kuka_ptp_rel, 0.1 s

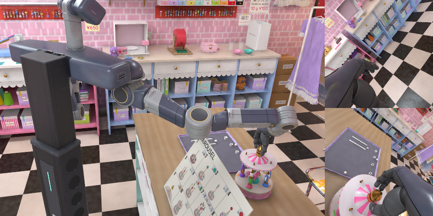R joints 85 82 -68 27 104 -94 -91, 340 -685 204, 1 0 -100, 84 54 1, 35, tips 15 22 124, 24 72 125, 6 72 126, -10 40 66, -21 39 60. L joints 21 27 11 122 1 -112 -9, 410 368 218, 0 0 -100, -92 -39 1, 96, tips 15 12 123, 21 -106 124, 4 -106 125, -13 -107 122, -28 -104 102. Torso joints 616. Base. Camera -703 -842 858, 77 47 -44, 53 -85 3

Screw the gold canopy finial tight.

R: GRIP(25.5)
